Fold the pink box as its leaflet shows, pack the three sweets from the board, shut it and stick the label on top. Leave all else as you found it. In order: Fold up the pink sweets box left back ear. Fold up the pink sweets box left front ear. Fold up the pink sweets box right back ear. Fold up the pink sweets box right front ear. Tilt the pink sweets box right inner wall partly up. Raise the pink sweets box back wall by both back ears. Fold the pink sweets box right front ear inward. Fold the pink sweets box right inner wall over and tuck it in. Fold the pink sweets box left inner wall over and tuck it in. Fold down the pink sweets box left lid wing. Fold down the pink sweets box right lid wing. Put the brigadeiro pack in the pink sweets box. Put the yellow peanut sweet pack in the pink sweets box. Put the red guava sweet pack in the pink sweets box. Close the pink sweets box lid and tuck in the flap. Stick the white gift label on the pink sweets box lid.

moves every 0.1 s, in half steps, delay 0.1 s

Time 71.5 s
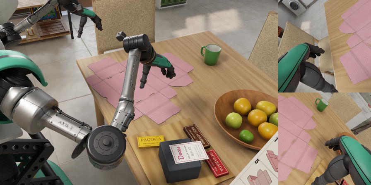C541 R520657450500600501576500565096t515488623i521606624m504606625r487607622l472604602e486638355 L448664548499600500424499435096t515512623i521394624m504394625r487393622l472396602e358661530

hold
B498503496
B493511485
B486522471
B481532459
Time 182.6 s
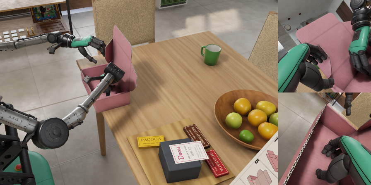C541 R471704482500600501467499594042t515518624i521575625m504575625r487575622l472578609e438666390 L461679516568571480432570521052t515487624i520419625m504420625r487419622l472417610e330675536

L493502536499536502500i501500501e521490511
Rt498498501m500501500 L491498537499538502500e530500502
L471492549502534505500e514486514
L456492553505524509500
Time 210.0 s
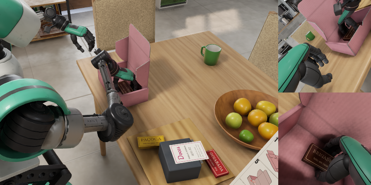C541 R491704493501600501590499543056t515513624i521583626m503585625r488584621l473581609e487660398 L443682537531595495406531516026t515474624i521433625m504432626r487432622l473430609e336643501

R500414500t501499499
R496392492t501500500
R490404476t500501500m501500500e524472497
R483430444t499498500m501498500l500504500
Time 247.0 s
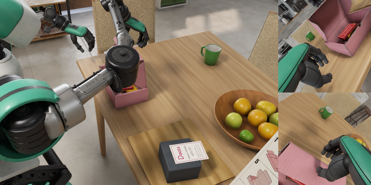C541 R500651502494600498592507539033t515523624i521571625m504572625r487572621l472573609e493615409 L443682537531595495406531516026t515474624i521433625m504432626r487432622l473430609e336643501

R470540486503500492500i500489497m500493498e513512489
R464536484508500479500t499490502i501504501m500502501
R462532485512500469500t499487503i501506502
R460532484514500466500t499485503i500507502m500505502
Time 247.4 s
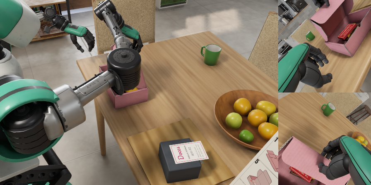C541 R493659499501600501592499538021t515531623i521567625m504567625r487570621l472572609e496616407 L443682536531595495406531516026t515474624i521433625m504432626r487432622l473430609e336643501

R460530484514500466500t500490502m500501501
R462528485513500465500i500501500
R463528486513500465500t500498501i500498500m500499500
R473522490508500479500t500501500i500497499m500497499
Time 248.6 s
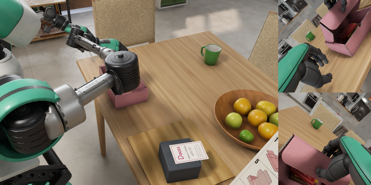C541 R483668494538591516584459535033t515522624i521570625m504570626r487569622l472566609e492621410 L443682537530595495406531516026t515474624i521433625m504432626r487432622l473430609e336643501

R470542486514500466500e474558519
R475542487516502464500e470556518
R478544489516502464500e467560516
R481542492513500468500
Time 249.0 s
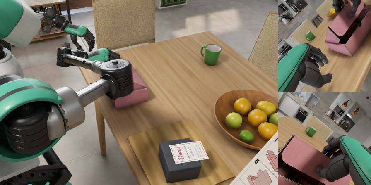C541 R478675492556580523573440531033t515522625i521570625m504570626r487568621l472566609e489629412 L443682537530595495406531516026t515474624i521433625m504432626r487432622l473430609e336643501

R486534495509500477500t500505499i500498499m500498499r500499500e471520516
R498518499501500498500t500501500i500499500m500499500r500499500e493508503
R506504502493500520500t500499500i500501500m500501500r500501500l500501500e516512484
R504500501487500532500t500499500i500502500m500502500r500502500l500502500e526524474
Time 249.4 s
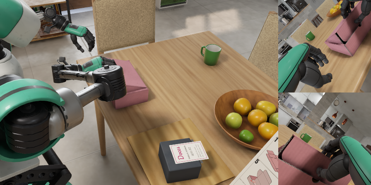C541 R476680491565571527565429527034t514521625i521570625m504570626r487568622l472566609e485636413 L443682537531595495406531516026t515474624i521433625m504432626r487432622l473430609e336642501

R497502498486500537500t501499500i500502500m500502500r500503500l500503500e521532473
R492506497485500538500t500499500i500502500m500502500r500503500l500503500e516536474
R491508496486500537500t500494500i500506500m500507500r500508500l500509500e509534477
R489516495487500532500t500490500i500513500m500512499r500512500l500514500e504530483
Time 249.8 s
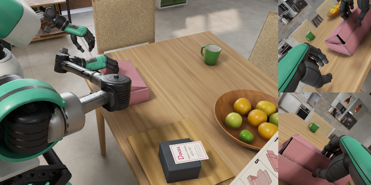C541 R475682491545587519581451533040t515519625i521574625m503575626r487572622l473570609e488642409 L443682537531595495406531516026t515474624i521433625m504432626r487432622l473430609e336643501

R489520495488500528500i500514500m501513499r500511500l500515500e503520490
R491524496490500525500i500512499m501510499
R492524497492500521500
R495524497i500501500r501501500l500501500
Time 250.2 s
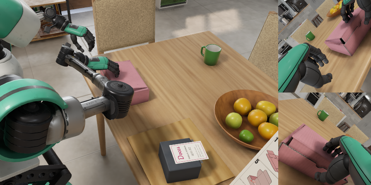C541 R472686490527596511588470537065t515510625i521589625m504589624r487584622l472586609e489646407 L443682537531595495406531516026t515474624i521433625m504432626r487432622l473430609e336643501

R497522498498500506500i500495501m500499501
R498514499i500494501m500497501
Rm500495501
Ri500497500m500494500
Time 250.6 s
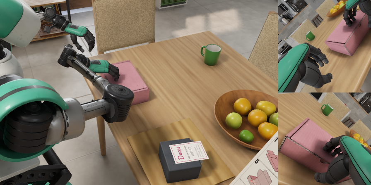C541 R471690489524597510589474537064t515509625i521587625m504590625r488584622l472587609e488647406 L443682537531595495406531516026t515474624i521433625m504432626r487432622l473430609e336643501

Ri500497500m500494500
Rm500494500
Ri500499500m500494500
hold
Ri500501500m499495500
R498502499500500500500
Rm499496500
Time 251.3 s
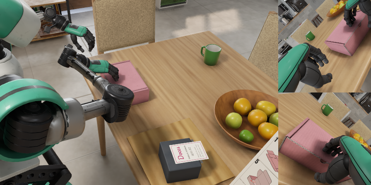C541 R471690489524597510589474537060t515509625i521584625m504584625r488584622l472587609e488647406 L443682537531595495406531516026t515474624i521433625m504432626r487432622l473430609e336643501

hold
R500500500m500497500
hold
Rm501498500
Rm501499500e493520495
Re480550486
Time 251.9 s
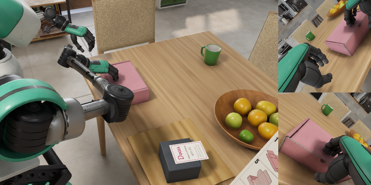C541 R471690489524597510589474537059t515509625i521584625m504582625r488584622l472587609e488649406 L443682537531595495406531516026t515474624i521433625m504432626r487432622l473430609e336643501

R500500500e468570480
Rm500501500e461572479
Re453570479
Rm500502500e447566482
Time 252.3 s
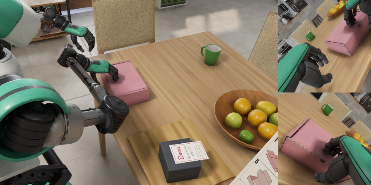C541 R471690489523597510589475537059t515509625i521584625m504582625r488584622l472587609e481662402 L443682537531595495406531516026t515474624i521433625m504432626r487432622l473430609e336643501

Re440562482
Re436558484
Re430552485
R507490493501498498500t500503500i500496500m500496500r500496500l500495500e448538483
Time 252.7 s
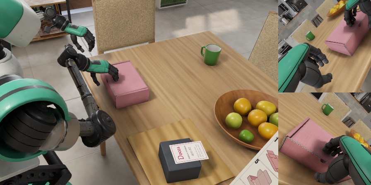C541 R471690489523597510589475537060t515509625i521584625m504584625r488584622l472587609e468674399 L443682537530595495406531516026t515474624i521433625m504432626r487432622l473430609e336643501

R526458474501490498500t500508500i500491500m500490500r500491500l500490500e517508476
R546432456501480498500t500511500i500488500m500488500r500488500l500488500e580484464
R563432442502470497500t500511500i500489500m500490500r500489500l500495500e598484437
R573446432502466497500t500505500i500495500r500495500l500495500e587494415
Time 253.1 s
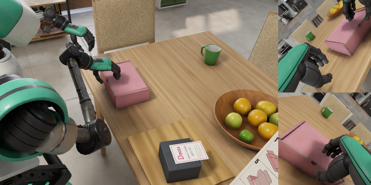C541 R477681484523597513585474545041t515518625i521574625m504573625r488574622l473576609e478674391 L443682537531595495406531516026t515474624i521433625m504432626r487432622l473430609e336643501

R577456427502464497500t500504500i500497500r500497500e568504401
R579462426502466497500i500498500e554506393
R581468425502466497500t501508498i500494499m500497499
R580474422502468497500t500502500i500499500m500499500
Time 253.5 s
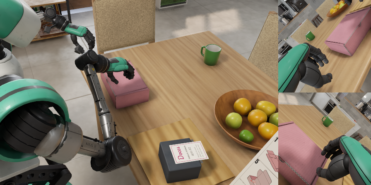C541 R493672469521596520571471564031t515523625i521569625m504570625r488570622l473572609e490674369 L443682537531595495406531516026t515474624i521433625m504432626r487432622l473430609e336643501

R578480418503466495500i500501500
R576484417508466496500
R575488416511466495500t500499500m500501500
R574490413513466495500
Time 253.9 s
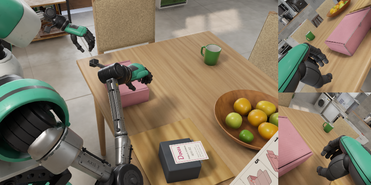C541 R509668453518594528552466578029t515525625i521569625m504569625r488570622l473572609e495668340 L443682537531595495406531516026t515474624i521433625m504432626r487432622l473430609e336643501

R574492413516466494500
R570492415516466494500e490386358
R561494428513470495500e493380389
R553494439512476496500e494384422
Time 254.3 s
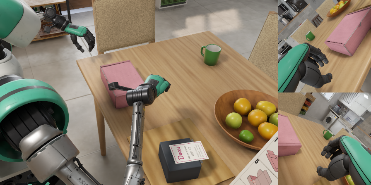C541 R523666437514590542531456584030t515524624i521569625m504569625r488570622l473572609e494648312 L443682537531595495406531516026t515474624i521433625m504432626r487432622l473430609e336643501

R547498445511478498500e493404448
R545498451511482498500e489430463
R541500456511484498500e483484478
R539500456512484496500e473548490
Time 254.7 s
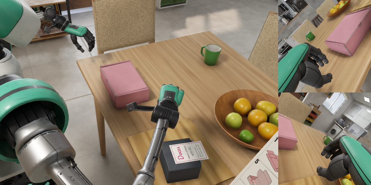C541 R532666426509586550517449584030t515524624i521569625m504569625r488570622l473572609e492634304 L443682537531595495406531516026t515474624i521433625m504432626r487432622l473430609e336643501

R540504447514482498500
R545508429520478499500
R548512416526474501500
R544516411529472501500e473582535
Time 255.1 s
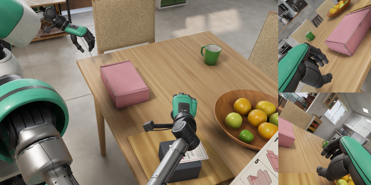C541 R541666414503579561506438579030t515524624i521569625m504569625r488570622l473572609e483655306 L443682537531595495406531516026t515474624i521433625m504432626r487432622l473430609e336643501

R541520411530472499500e492552536
R535524412529472501500
R527520428524476500500
R512512462
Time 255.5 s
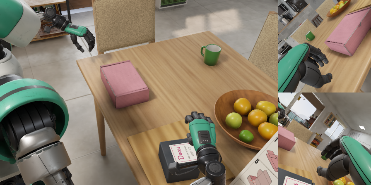C541 R549670396491564576493423563030t515524624i521569625m504569625r488570622l473572609e483663313 L443682537531595495406531516026t515474624i521433625m504432626r487432622l473430609e336643501

hold
R498500503
hold
B499497500
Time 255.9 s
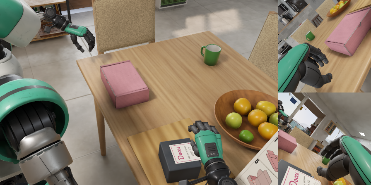C541 R550670394488562578490421561030t515524624i521569625m504569625r488570622l473572609e484663314 L443682537531595495406531516026t515474624i521433625m504432626r487432622l473430609e336643501

B497488500
B494476500
B492465499
R504502491502500501500 B490460499
